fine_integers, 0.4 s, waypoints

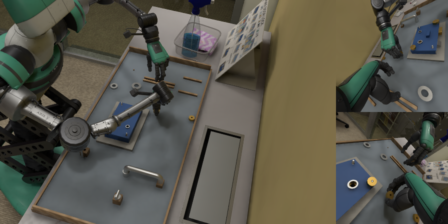R 529 91 799, 0 0 -100, -27 96 0, 16, tips 15 28 125, 25 58 126, 7 59 125, -10 40 61, -21 40 55. L 470 235 855, -1 -1 -100, -74 67 0, 54, tips 15 -13 124, 24 -81 125, 7 -82 125, -10 -40 66, -21 -39 60. Base. Camera 766 -883 1838, -13 68 -72, 96 27 8
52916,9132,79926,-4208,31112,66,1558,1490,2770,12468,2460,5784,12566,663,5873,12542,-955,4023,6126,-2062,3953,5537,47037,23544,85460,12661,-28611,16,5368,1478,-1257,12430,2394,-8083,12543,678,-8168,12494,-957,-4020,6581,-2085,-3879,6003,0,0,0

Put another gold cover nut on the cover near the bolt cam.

49512,713,83306,-4349,31152,113,51,1679,4725,11874,2160,4780,12163,592,5030,12155,-955,4023,5831,-2062,3973,5296,55417,18735,84128,7604,-30405,-79,5549,1488,-1144,12426,2392,-8151,12546,674,-8243,12488,-965,-4065,6563,-2059,-3871,6009,5,-14,-3
